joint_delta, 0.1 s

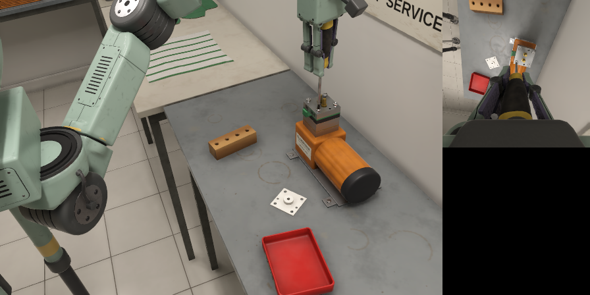R joints -47 122 79 70 -119 -109 -135, 756 49 274, 0 -1 -100, 97 24 0, 24. Torso joints 618. Base. Camera 375 -552 665, 19 74 -64, 93 -34 -11

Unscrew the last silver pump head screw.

R508492482488515480591476 B500500500
